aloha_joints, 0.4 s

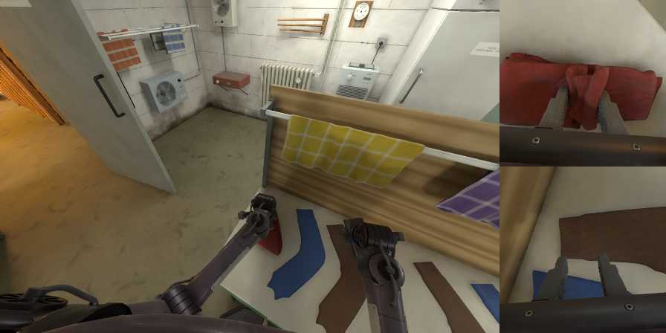R joints -17 4 8 121 0 -79 73, 445 -314 901, 42 -14 -90, -90 -23 -38, 36. L joints 10 -6 -34 84 24 -85 112, 486 -6 830, 18 -6 -98, 97 20 16, 34. Torso joints 810. Base. Head 9 45. Camera 135 11 1524, 70 11 -70, 15 -99 0
[0.171, -0.103, -0.591, 1.471, 0.418, -1.475, 1.951, 0.31, -0.288, 0.064, 0.148, 2.103, -0.006, -1.378, 1.268, 0.33, 0.810, 0.000, 0.000, 0.000, 0.149, 0.779]

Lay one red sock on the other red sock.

[0.176, -0.094, -0.603, 1.498, 0.424, -1.505, 1.948, 0.31, -0.286, 0.077, 0.131, 2.101, 0.004, -1.380, 1.280, 0.33, 0.810, 0.000, 0.000, 0.000, 0.149, 0.779]
